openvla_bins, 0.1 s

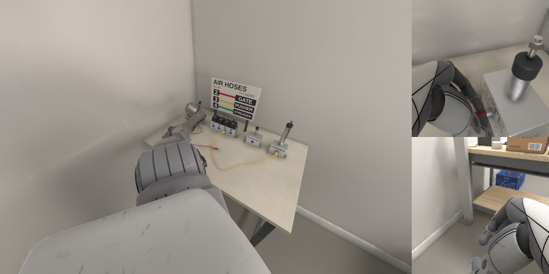R 519 555 237, 20 26 94, 94 23 -26, 10, tips 17 32 122, 18 70 124, 7 47 80, -11 44 72. L -84 -140 1134, 43 41 80, 80 25 -55, 0, tips 18 -40 122, 19 -63 123, 7 -49 68, -11 -47 60. Base. Head 70 41. Camera 1483, 0 -75 -66

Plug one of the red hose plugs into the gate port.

128 128 128 128 128 128 26 128 128 128 128 128 128 128 128 128 128 128 128 128 128 128 128 128 128 5 128 129 128 128 127 128 128 128 128 128 128 128 128 128 128 128 128
